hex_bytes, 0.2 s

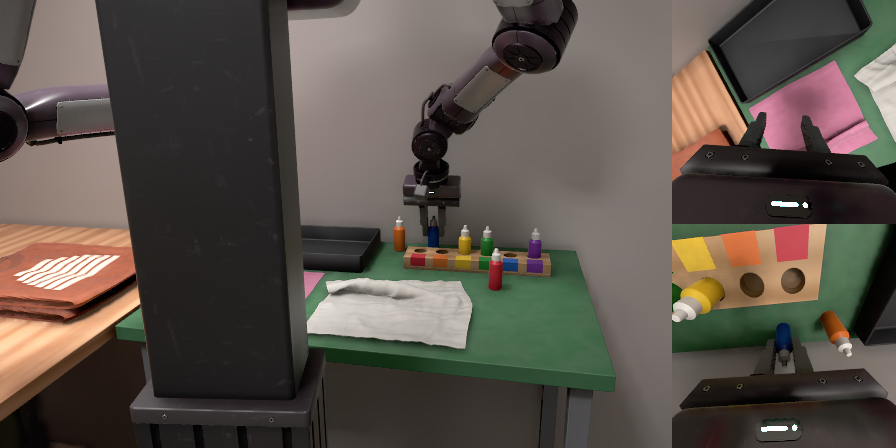R 189 371 1170, 8 95 29, -96 0 28, 22. L -182 271 1030, 3 94 34, 64 24 -73, 50. Base. Camera 416, -1 29 96, 100 4 0

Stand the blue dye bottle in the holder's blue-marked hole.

7D67FC77C80280A7FDDA28008008008008008008BE800800800
